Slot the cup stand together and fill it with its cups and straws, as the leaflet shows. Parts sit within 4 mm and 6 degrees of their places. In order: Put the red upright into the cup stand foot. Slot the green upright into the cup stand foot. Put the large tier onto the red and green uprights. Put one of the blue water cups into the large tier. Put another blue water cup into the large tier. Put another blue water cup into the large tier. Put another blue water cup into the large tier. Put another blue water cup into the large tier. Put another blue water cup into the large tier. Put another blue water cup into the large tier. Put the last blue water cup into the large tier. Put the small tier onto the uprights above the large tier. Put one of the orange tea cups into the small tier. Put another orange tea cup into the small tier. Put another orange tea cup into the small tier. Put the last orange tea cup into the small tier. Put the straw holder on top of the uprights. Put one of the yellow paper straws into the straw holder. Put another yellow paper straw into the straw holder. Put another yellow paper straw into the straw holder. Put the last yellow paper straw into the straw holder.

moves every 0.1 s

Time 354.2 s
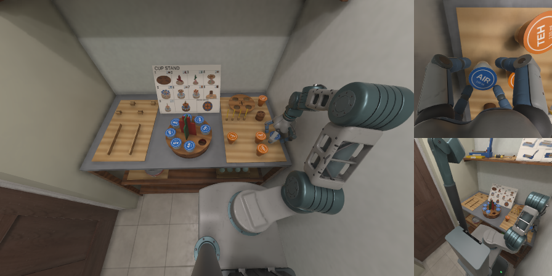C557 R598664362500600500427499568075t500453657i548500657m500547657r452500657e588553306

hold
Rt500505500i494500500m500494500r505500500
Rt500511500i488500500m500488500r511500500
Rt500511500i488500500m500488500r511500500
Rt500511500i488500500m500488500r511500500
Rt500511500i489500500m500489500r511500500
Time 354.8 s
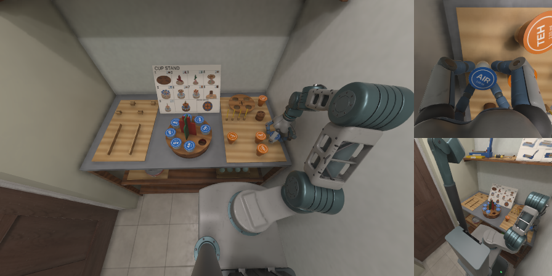C557 R598664362500600501427499568051t500465657i535500657m500535657r463500657e588553306

Rt500501500i498500500m500498500r501500500
Rt500502498i495500497m500494497r503500498
Ri495500497
Rm500495498
hold
Ri496500499
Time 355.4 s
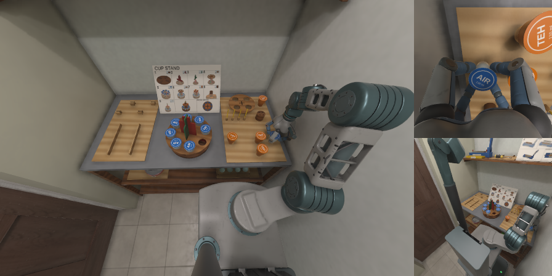C557 R598664362500600501427499568048t500466656i533500657m500533657r466500656e588553306

hold
R500498500
R500488500
R498477499
R490464498500502500500
R480457498500503500500
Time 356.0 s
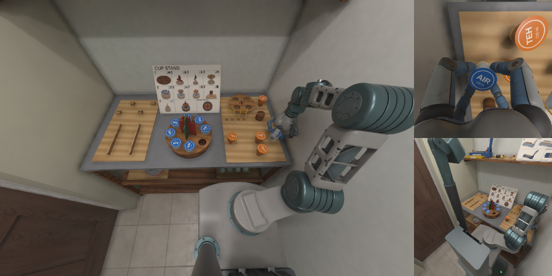C557 R597655361500600501428499569048t500466656i533500657m500533657r466500656e586550301

R468458497499505500500
R458464495499508500500
R450473494500510500500
R446479493500511500500
R444486492499512501500
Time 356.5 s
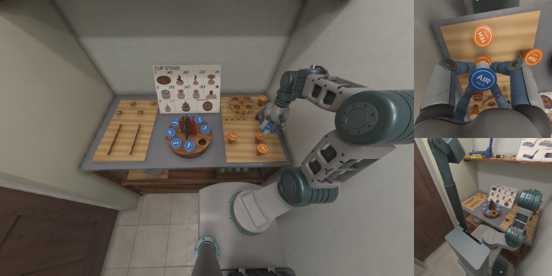C557 R575638359501600501438499579048t500466656i533500657m500533657r466500656e579546291

R443491493499513501500
R442495493499513501500
R442497493500514501500
R442499493500514501500
R443501493500513501500
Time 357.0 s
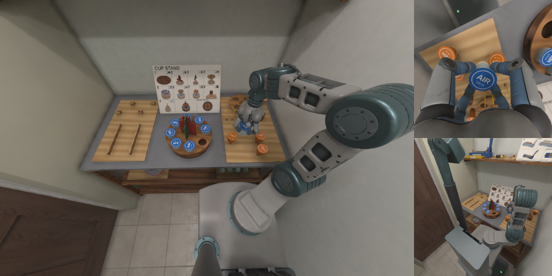C557 R545635355500600501460499591048t500466656i533500657m500533657r466500656e573545292

R443503494500513501500
R443505494500512501500
R442506494499511501500
R443507494499509500500e473505523
R443508495500507500500e469507521
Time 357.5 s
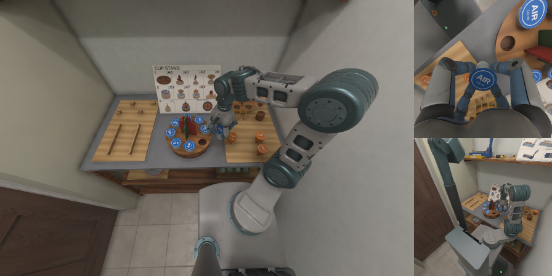C557 R515638351501600500479500598048t500466656i533500657m500533657r466500656e562546302

R446510495500505501500e468508518
R454511497
R466512498500501501500
R482516499
R493520500
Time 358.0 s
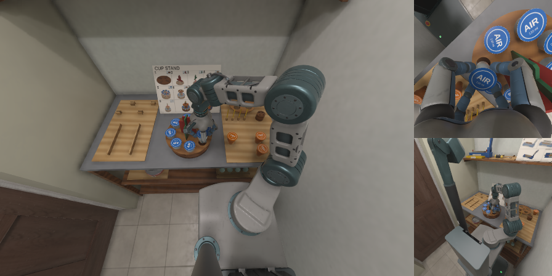C557 R495644349501600500484500599048t500466656i533500657m500533657r466500656e547549311

R500523500
R501523500
R501518500
R500513500
R500506500
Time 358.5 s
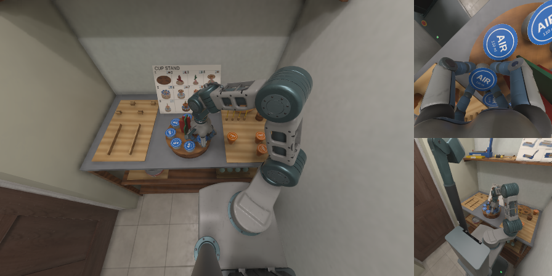C557 R494655349500600500484500599048t500466656i533500657m500533657r466500656e544551313

hold
hold
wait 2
Rt500501500i498500499m500497499r501500500
R500499500t500499500i499500500m500499500r499500500
R500498500t500498500i502500500m500502500r498500500
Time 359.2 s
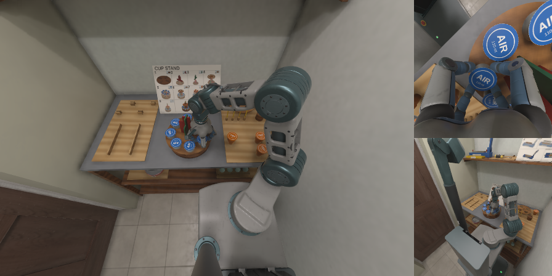C557 R494655349500600500484500599050t500465657i534500657m500534657r465500657e544551313

R500497500t500496500i504500500m500505500r496500500
R500494500i504500500m500504500
R500490500
R500484500r499500500
R502482500i502500500m500502500r501500500
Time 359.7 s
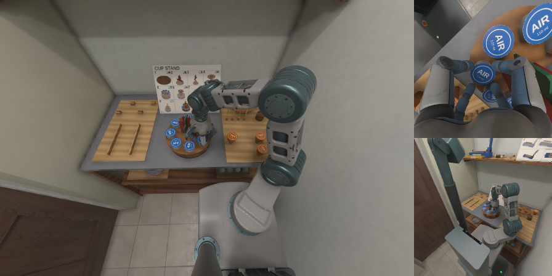C557 R494650349500600501484499599057t500462657i538500657m500538657r461500657e545550312

R507486504500499500500t500499500r499500500
R514492510500498500500i502500500
R525494520500496500500t500498501r498500501
R534494529501494499500
R539494536501492499500
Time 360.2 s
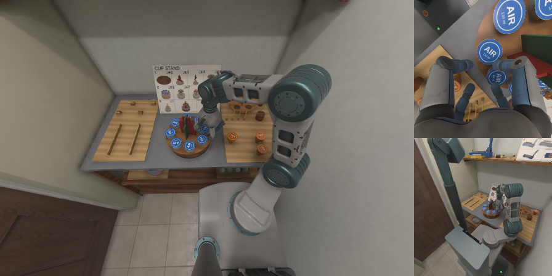C557 R506646359500600501477499597061t500459658i540500657m500540658r460500657e551549312

R539495540501490500500
R538496543501490500500
R537496544501489499500
R535497544501489499500
R533498544501488499500
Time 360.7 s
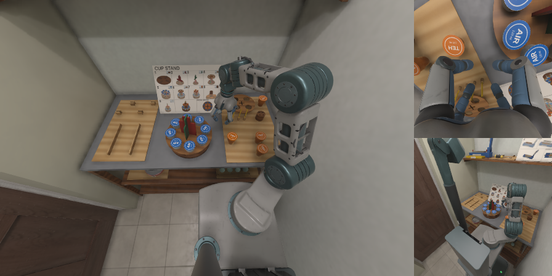C557 R525644382500600502458498591061t500459658i540500657m500540658r459500658e556552319

R533499546502488499500
R532500546502487499500e506516526
R532502547502488499500
R532503547502488499500
R531505547501489500500
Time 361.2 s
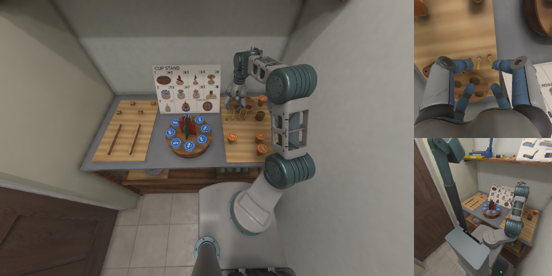C557 R542644406500600504439497579061t500459658i540500657m500540658r459500658e559560334

R529506547501490500500
R530509547502491499500
R530511546502492499500
R529515545502493500500
R528518542501495500500
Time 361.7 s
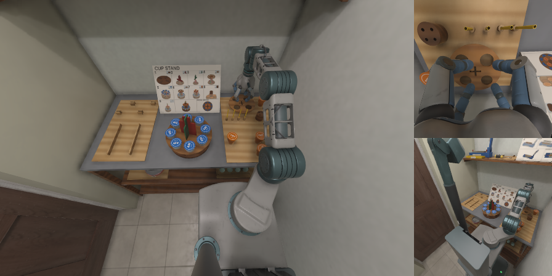C557 R557650430499600505428496569061t500459658i540500657m500540658r459500658e561575353

R522520532
R513519521
R506511510
hold
R499500501
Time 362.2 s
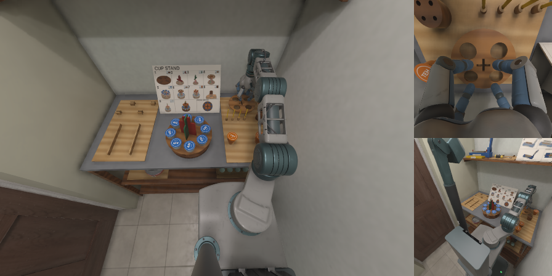C557 R563656437500600505427496569061t500459658i540500657m500540658r459500658e562586362

hold
hold
hold
hold
R500511500t500489500i512500500m500512500r489500500
R499522500501500500500t500483500i517500500m500517500r483500500
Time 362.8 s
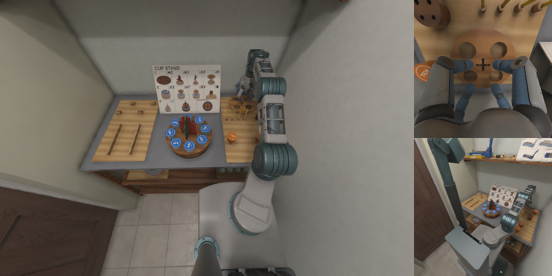C557 R563657438500600505427496569066t500457658i542500658m500542658r458500658e561587363

R499528500
R500526500m500509500
R500523499
R500518500e502509501
R500510500e502508501
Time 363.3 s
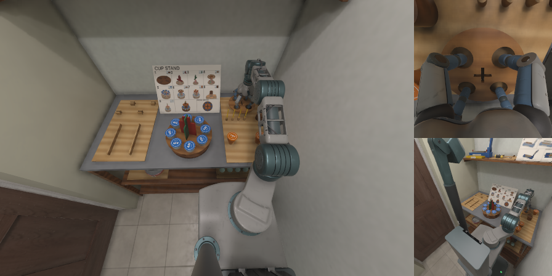C557 R562670438500600506427496569095t500443658i557500657m500557658r443500658e562590363

hold
hold
hold
Rt500512500i488500500m500488500r512500500
hold
Rt500512500i488500500m500488500r512500500
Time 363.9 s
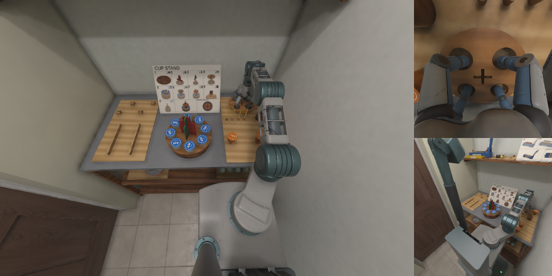C557 R562671438500600506427496569079t500451658i549500658m500550658r450500658e562591363

Rt500513500i488500500m500487500r513500500
Rt500509500m500491500r509500500
Rt500504498i493500498m500492498r507500498
Rt500511495i482500493m500481493r518500493
Rt500519492i471500488m500470487r529500488
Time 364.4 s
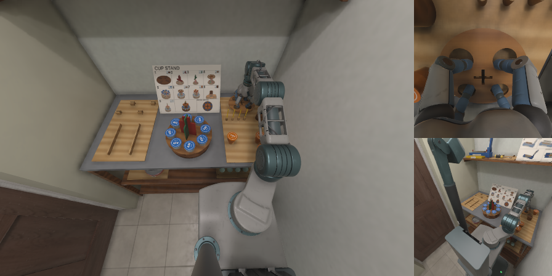C557 R562671438500600506427496569064t500458657i542500657m500542658r458500657e562591363

Ri471500488m500470487r529500488
Rm500471488
Ri472500489r528500489
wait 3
R500496500
R500490500
R500484500
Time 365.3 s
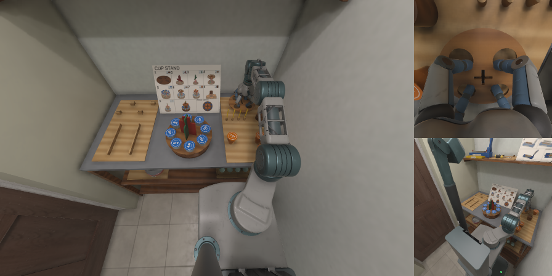C557 R562668438500600506427496569063t500459657i541500657m500541657r459500657e562591363

R500479500
R499474498
R496469496
R488466490499501500500
R478465483499502500500
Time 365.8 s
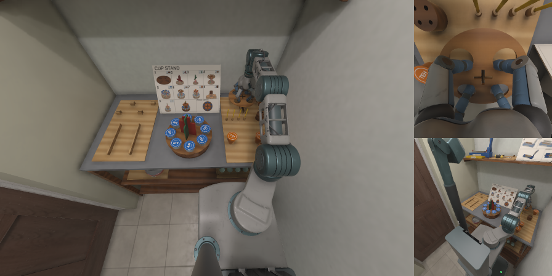C557 R559654435500600505428496569063t500459657i541500657m500541657r459500657e561583360

R469467475499503500500
R464470470499503501500
R462473468498503501500
R461476468498504501500e490477476
R461477467498504501500e491480476
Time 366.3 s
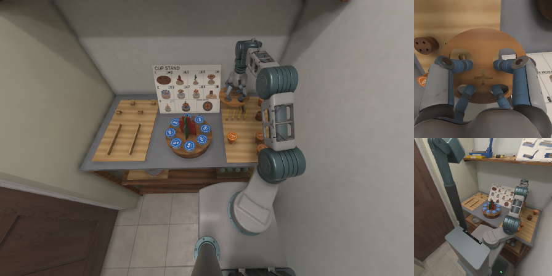C557 R540639419499600504432496574063t500459657i541500657m500541657r459500657e556568347

R461478466498504501500
R460478466498504502500
R459479467498504502500
R460480466498505501500
R460481466499505501500
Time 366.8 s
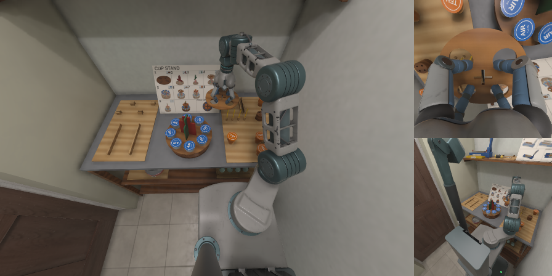C557 R520628401498600502439497579063t500459657i541500657m500541657r459500657e550558335

R459482465500504502500
R459483465500504503500
R459485465500504503500
R458487466499503503500
R457489465499503503500
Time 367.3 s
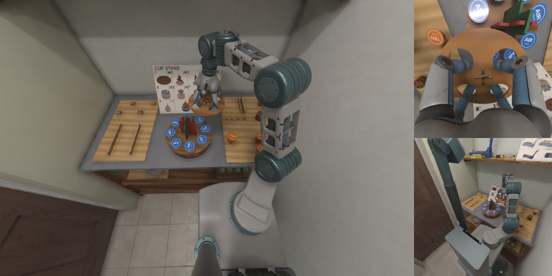C557 R498620383494600503445494583063t500459657i541500657m500541657r459500657e546551324

R457492465499503503500
R457495465499503502500
R459499466498502500500
R465503472497501499500
R474506480496501498500
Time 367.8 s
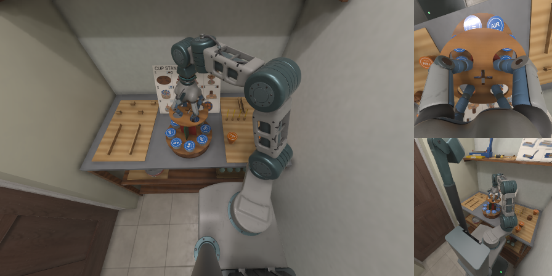C557 R478619366493600501449496586063t500459657i541500657m500541657r459500657e539550319

R485505489497500498500
R494503496
R499500499499500500500
hold
hold
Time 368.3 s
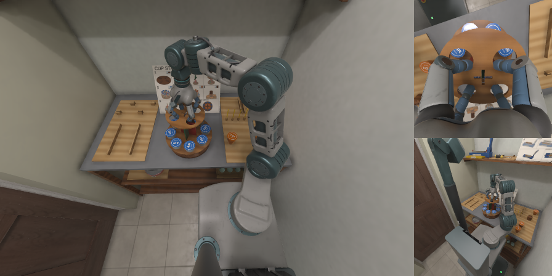C557 R475621364495600498449499586063t500459657i541500657m500541657r459500657e535550321

hold
hold
hold
R502505500
R503510500e504503500
R502510501e503504501
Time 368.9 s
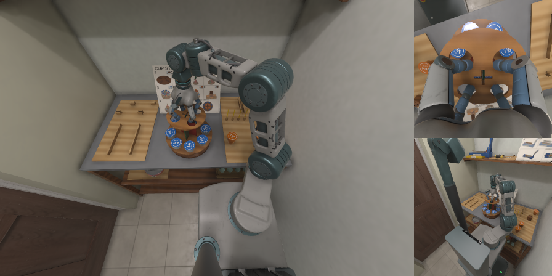C557 R476623364495600498449499586063t500459657i541500657m500541657r459500657e536551321

R500506501
R498503500
R497501500
R497501500
R497501501
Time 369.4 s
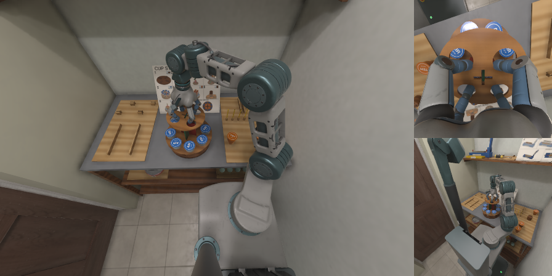C557 R475624364495600498449499586062t500459657i541500657m500541657r459500657e535552321

R497501501
R497500501
R499501500500499498500
R500501499500499496500
R500501497
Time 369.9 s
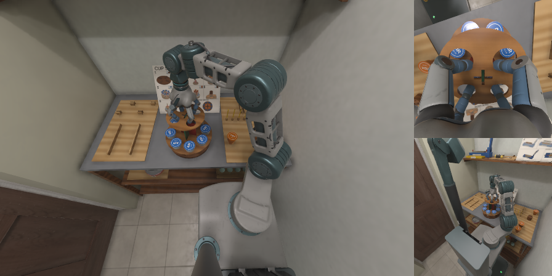C557 R475624364498600498448501585062t500459656i541500657m500541657r459500657e533552322

R501501497
R501501496
R500501497
R499501497
R499501497
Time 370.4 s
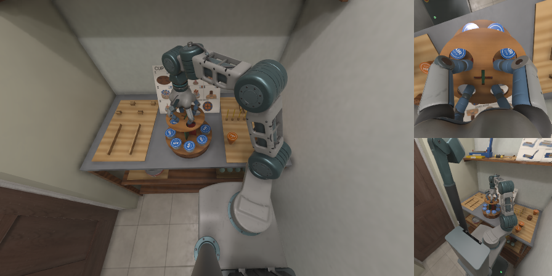C557 R475625363499600498448501585062t500459656i541500657m500541657r459500657e533552321

R499501499502500499500
R500501501505500499500t500517495i471499489m501471488r528499489
R500502501506500499500
R501501501505500499500
R501500501503500499500
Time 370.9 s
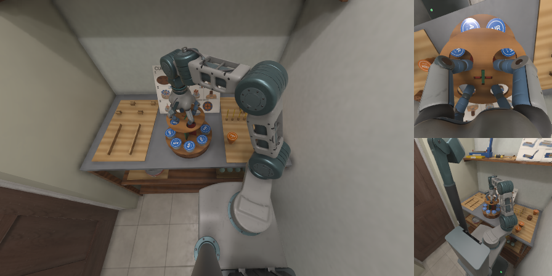C557 R475625364500600505448496585063t500459657i541500657m500541657r459500657e533551318

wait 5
R501500500
hold
hold
hold
R500511500i471499488m501471488r528499489
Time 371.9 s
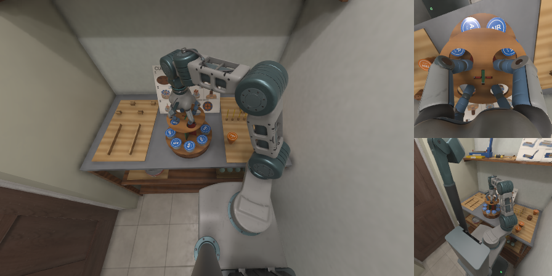C557 R475626364500600506448495585063t500459657i541500657m500541657r459500657e533551318

R500522499i471499488m501471488r528499489
R500523500i471499488m501471488r528499489
R500517500i471499489m501471488r528499489
R500509500i471499489m501471488r528499489
Ri471499489m501471488r528499489
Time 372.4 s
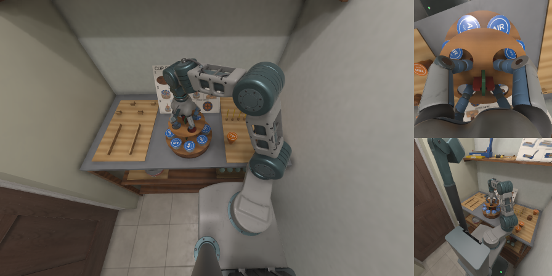C557 R475634363501600506448495585063t500459657i541500657m500541657r459500657e532552319

Ri471499489m501471488r528499489
Ri471499488m501471488r528499488
Ri471499488m501471488r528499488
Rt500509498i485499496m501485496r515499496
R500499500t500501500i500500501m500501500r500500501
Rt500498500i502500500m500502500r498500500
R500498500t500496500i504500500m500504500r496500500
R500498500t500489500i510500500m500510500r490500500
R500497500t500484500i515500500m500515500r485500500
R500494500t500489500i512500500m500511500r488500500
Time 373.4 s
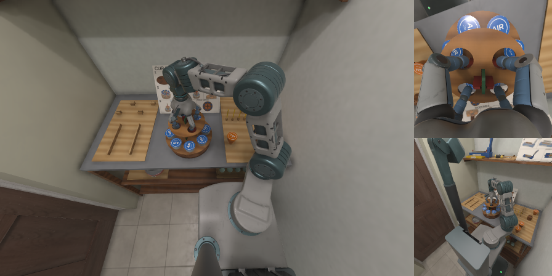C557 R475633363500600506448495585090t500445657i553500658m500554657r446500657e532552319

R500488500
R503481501i502500500r498500500
R508476504
R518474510
R531475517
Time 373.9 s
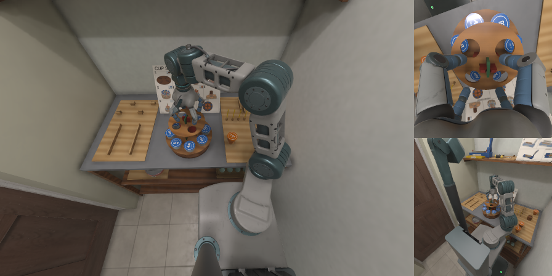C557 R480622366500600506448495585095t500443657i557500657m500557657r443500657e535550318

R542479523
R548486526500500499500
R550493528
R550498529501498499500
R550502530502497499500
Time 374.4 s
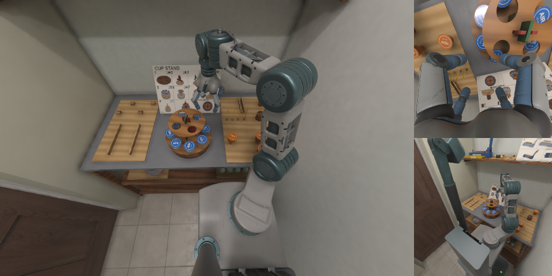C557 R505617381501600507446495584095t500443657i557500657m500557657r443500657e546549318

R550505529502497498500
R549507529502497498500
R548509529502497498500e515506510
R549511529502497498500
R548513529503496498500
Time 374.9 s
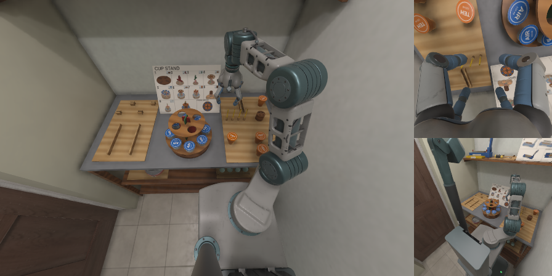C557 R530622396503600509441494581095t500443657i557500657m500557657r443500657e553551323

R547514530503496498500
R546515529503496498500
R547516529503496498500
R546517530503496498500
R546518530503496498500
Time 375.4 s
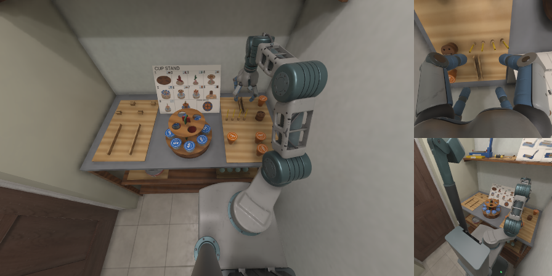C557 R555630412505599514435493575095t500443657i557500657m500557657r443500657e560555331

R546519529503496498500
R546520529503496498500
R545521529503496498500
R544522529503497499500
R544522528503497499500
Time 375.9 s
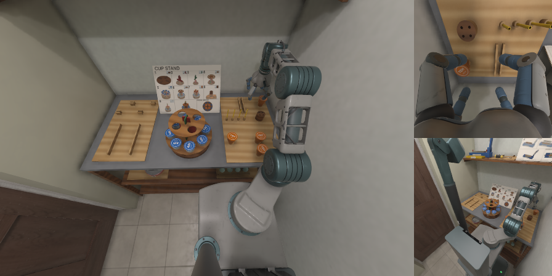C557 R579641427506598518430491570095t500443657i557500657m500557657r443500657e569565343

R544523528503497499500e520530524
R542525528502497498500e518535524
R537524524
R526521518502499499500
R514515510
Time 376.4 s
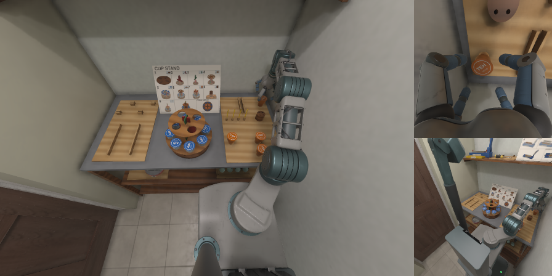C557 R597653439507598521427491567095t500443657i557500657m500557657r443500657e577581355

R506507504
hold
hold
hold
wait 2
R499500501
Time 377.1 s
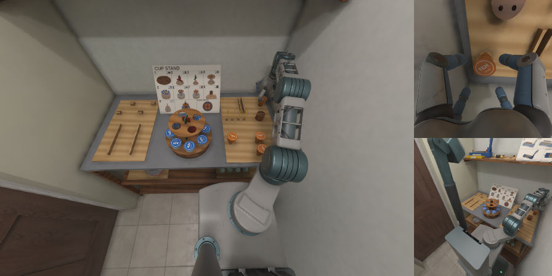C557 R598654440507597522427491567095t500443657i557500657m500557657r443500657e578582355

hold
R499499501
R499499500
hold
hold
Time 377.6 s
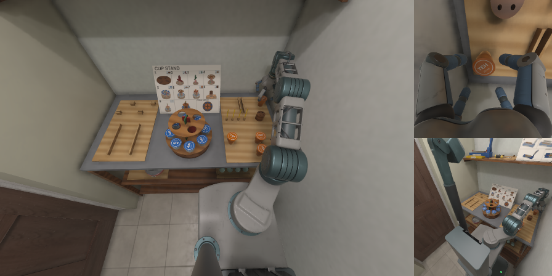C557 R598654440507597522427491567095t500443657i557500657m500557657r443500657e578582356

hold
R500509499t500505500i495500500m500495500r505500500
R500518498500500501500
R500522499t500505500i495500500m500495500r505500500
R500520500t500505500i495500500m500495500r505500500
